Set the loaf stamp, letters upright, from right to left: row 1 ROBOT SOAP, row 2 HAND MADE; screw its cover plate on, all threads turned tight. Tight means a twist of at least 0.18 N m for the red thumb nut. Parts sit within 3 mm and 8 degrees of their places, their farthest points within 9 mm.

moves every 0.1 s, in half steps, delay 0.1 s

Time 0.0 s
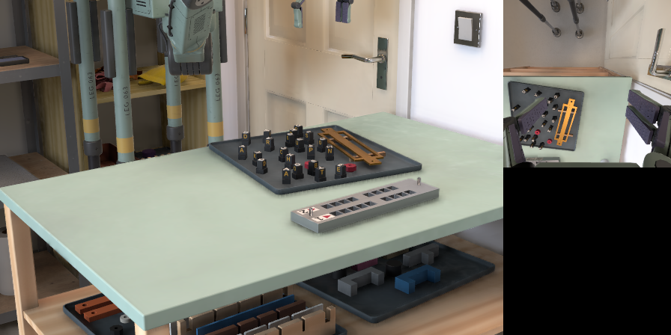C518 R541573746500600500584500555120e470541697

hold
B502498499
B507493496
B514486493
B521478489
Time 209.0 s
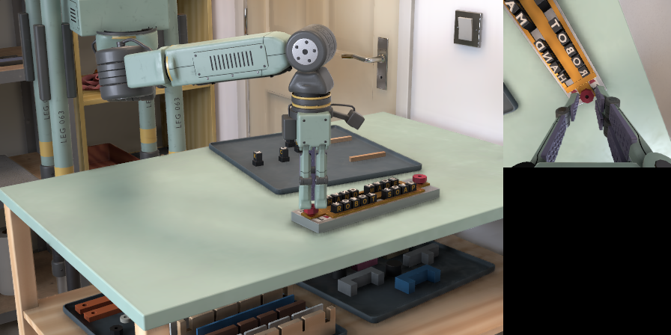C518 R524619577500600500517500401028e444574615

R500510500500450500484
R500504500500476500500
hold
R500500500
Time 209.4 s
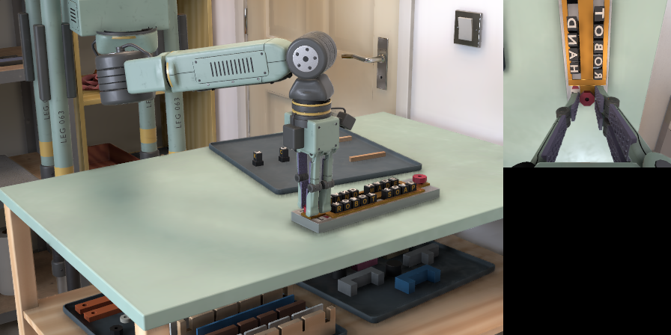C518 R524621577500600501556501417024e444575614

hold
hold
hold
hold
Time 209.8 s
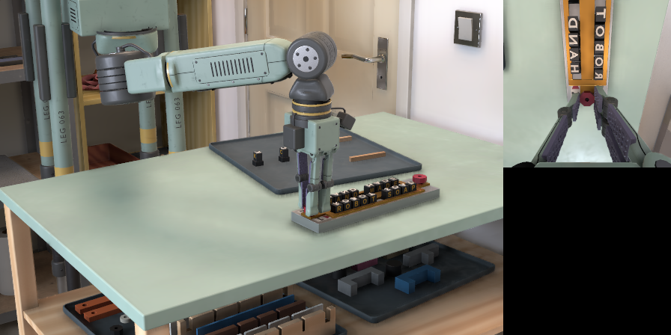C518 R524621577500600500556501417023e444575614

R500500500500502500500
R500500500500514500500
R500500500500532500500
R500500500500566500500e502504499
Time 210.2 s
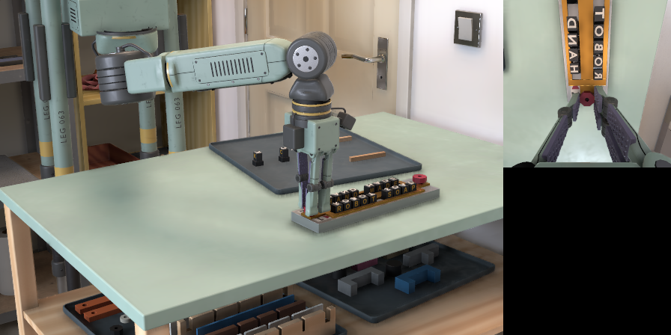C518 R524621577500600500553500415023e444575614

R500502500500596500500
R500502500500612500500
R500504500500614500500
R500506500500612502500
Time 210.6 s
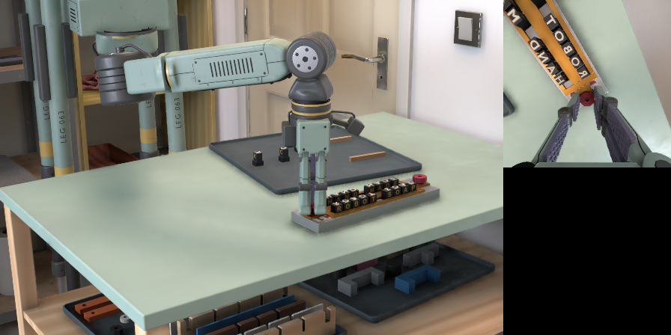C518 R524621577500600501485501401023e443575614

R500506500500616502500
R500508500500616502500
R500510500500614502500
R500512500500614502500
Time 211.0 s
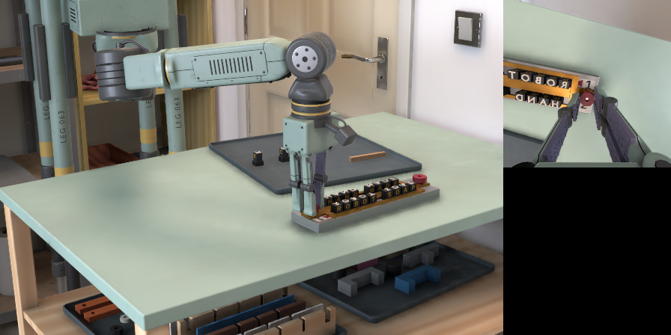C518 R524621577500600500424500435023e443574614

R500512500500614502500
R500512498500616502500
R500512498500608500500
R500512498500584500500
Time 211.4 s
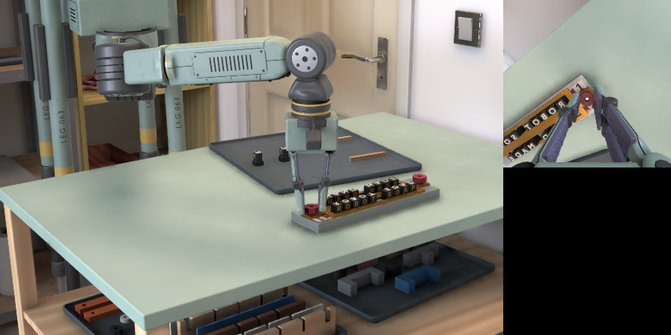C518 R524621577500600500401500512023e443572615

R500512500502554500500
R500512500502528500500
hold
hold
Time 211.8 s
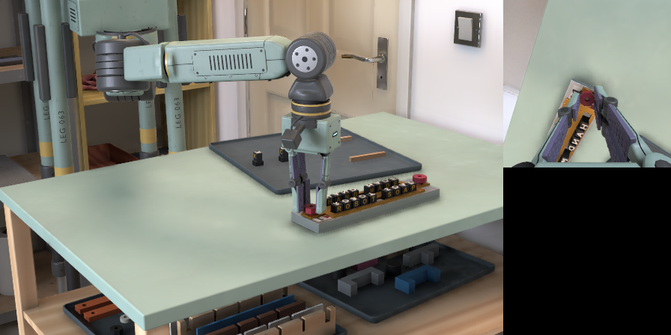C518 R524621577500600500414500551023e443570615

R500512498500514502500
R500512498500524502500
R499512498502528500500
R499512498502528500500
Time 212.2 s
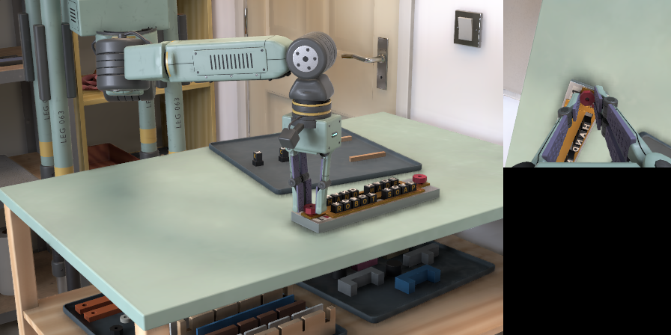C518 R524621577500600500419500558023e443570615

R498512500500520500500
hold
hold
R498512500502514500500
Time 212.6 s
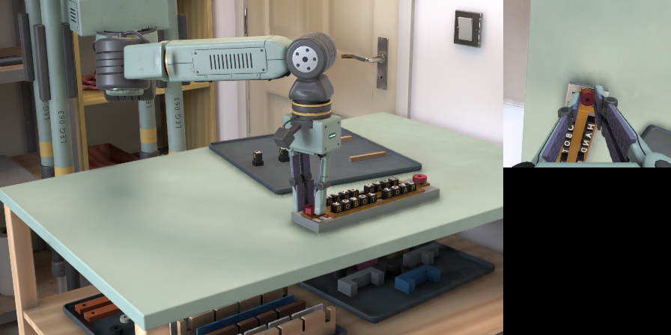C518 R524622577500600500426500568023e443570615

R498512500502524500500
R498512500501530502500
R498510500500530502500
R498510500500520500500
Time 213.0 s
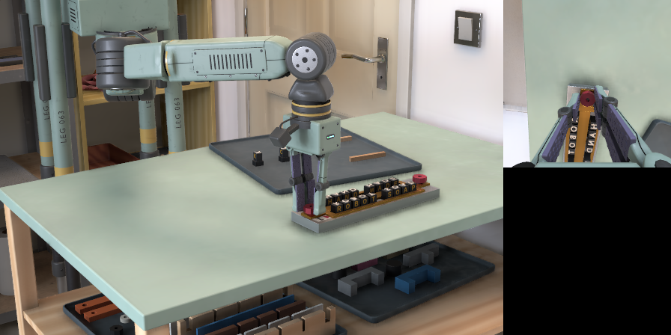C518 R524622577500600500436500576023e443569615

hold
hold
R500510500501518502500
R500510500501534502500
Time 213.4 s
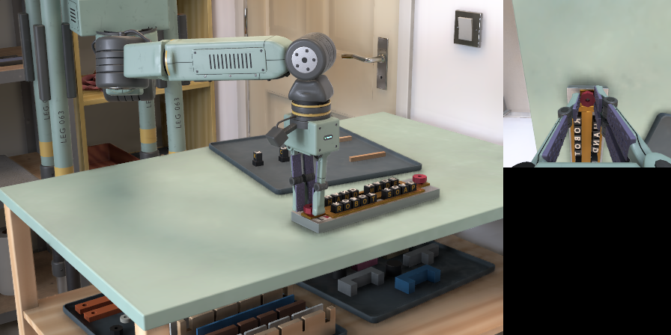C518 R524622577501600500442500581023e443569616

R500510500500542500500e499506498
R500510500500540500500
R500508500500526500500
hold
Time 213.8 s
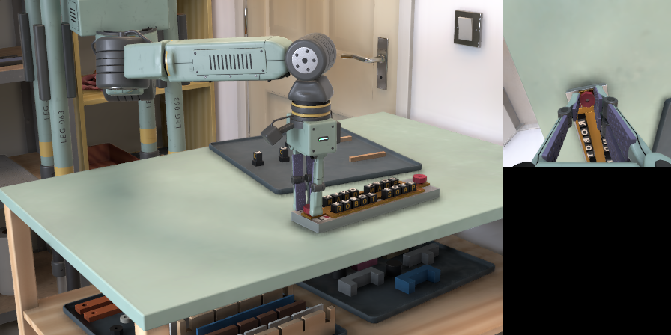C518 R524622577500600500463500593023e443569615

R500508500500504500500
hold
R502508500500504500500
R502508500500516500500
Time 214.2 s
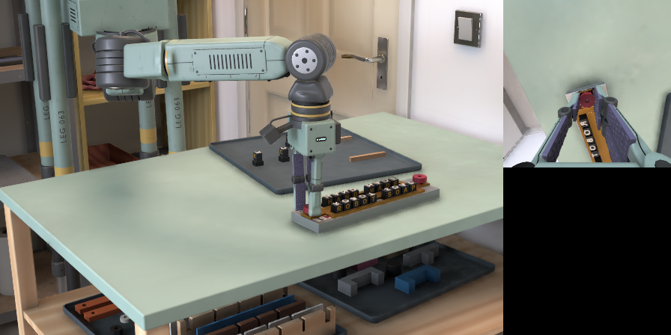C518 R524622577500600500469500595023e443569616

R502508500500532500500
R502508500500540500500
R502508500500540500500
R502508499500528500500
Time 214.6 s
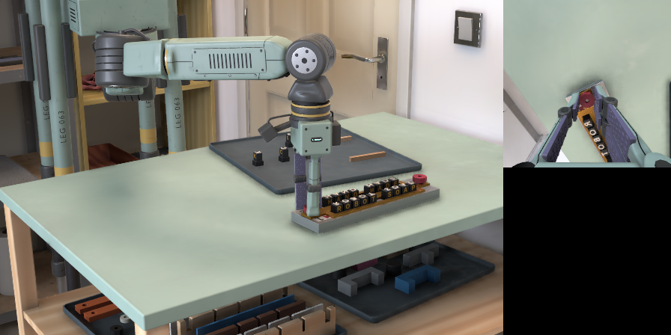C518 R524622577500600500487500599023e443569616

hold
hold
R502502499
R502496499500504500510
R502496499500504500505
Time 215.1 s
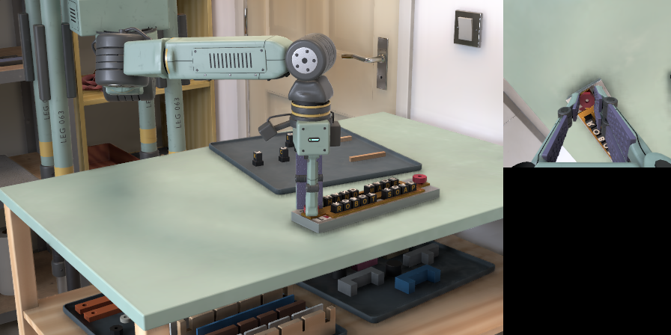C518 R524622577500600500495500600023e443568616

hold
hold
R500498500
R500490500
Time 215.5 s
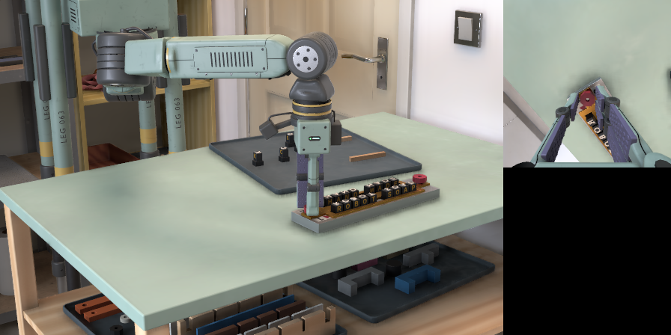C518 R524622577500600500496500600028e443568616

R500480502
R500460502
R500444500500500500540
R500430500500500500540
